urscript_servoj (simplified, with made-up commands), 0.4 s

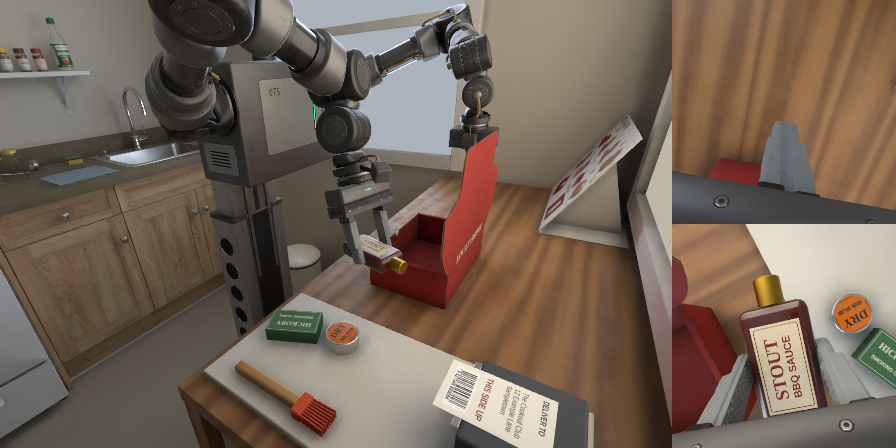R joints 118 25 -120 129 -69 -8 25, 478 -214 145, 30 -9 -95, -26 -96 1, 56. L joints 118 29 -121 108 -73 16 74, 509 264 163, 0 11 -99, 100 0 0, 0. Torso joints 749. Base. Camera 733 -659 431, -54 73 -42, 81 58 -5
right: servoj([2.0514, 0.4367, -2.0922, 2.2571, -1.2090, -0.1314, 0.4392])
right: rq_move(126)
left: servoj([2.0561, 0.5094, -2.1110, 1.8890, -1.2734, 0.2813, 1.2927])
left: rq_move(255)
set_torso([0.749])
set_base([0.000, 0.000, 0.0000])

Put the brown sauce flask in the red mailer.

right: servoj([2.0146, 0.2199, -2.0075, 2.1435, -1.1657, -0.1056, 0.3180])
right: rq_move(140)
left: servoj([2.0566, 0.5111, -2.1111, 1.8899, -1.2733, 0.2814, 1.2918])
set_base([0.000, 0.000, -0.0006])
